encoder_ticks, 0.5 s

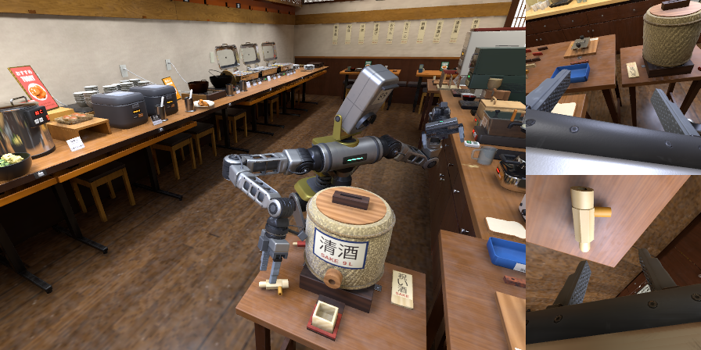R joints -26 99 24 105 -104 78 111, 418 -503 794, 24 -29 -93, 97 5 23, 66. L joints -8 64 78 137 -56 81 -17, 266 278 1057, 71 -64 -30, -70 -61 -37, 110. Torso joints 215. Base. Camera 1010 -701 1446, -85 27 -45, 32 95 -3
1748,3176,2316,3244,864,2933,3309,66,1954,2776,2941,3610,1411,2967,1851,110,215,0,0,2048

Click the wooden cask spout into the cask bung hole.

1651,3293,2345,3162,1012,2970,3491,66,1954,2776,2941,3609,1411,2967,1851,110,215,0,0,2048
